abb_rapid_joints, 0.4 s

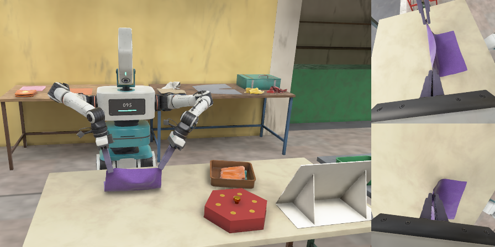R joints 118 21 -125 72 -50 67 127, 575 -108 935, 7 21 -98, -100 1 -7, 8. L joints 108 35 -113 73 133 -66 -65, 578 126 935, 6 -49 -87, -100 1 -7, 2. Torso joints 286. Base. Camera 2008 -117 1606, -93 23 -30, 23 97 4
T_ROB_R: MoveAbsJ [118.1,20.7,-124.7,71.6,-49.8,67.4,127.0], vmax, fine, tool0;
T_ROB_R: g_MoveTo 8.4;
T_ROB_L: MoveAbsJ [108.4,34.9,-112.5,72.5,132.5,-65.5,-64.8], vmax, fine, tool0;
T_ROB_L: g_MoveTo 1.6;
Set_torso [285.6];
Set_base [0.0,0.0,0.0];

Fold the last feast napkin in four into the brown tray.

T_ROB_R: MoveAbsJ [117.8,20.7,-124.6,71.1,-49.8,67.4,126.6], vmax, fine, tool0;
T_ROB_R: g_MoveTo 5.0;
T_ROB_L: MoveAbsJ [108.1,34.7,-112.4,72.1,132.4,-65.5,-65.0], vmax, fine, tool0;
T_ROB_L: g_MoveTo 1.4;
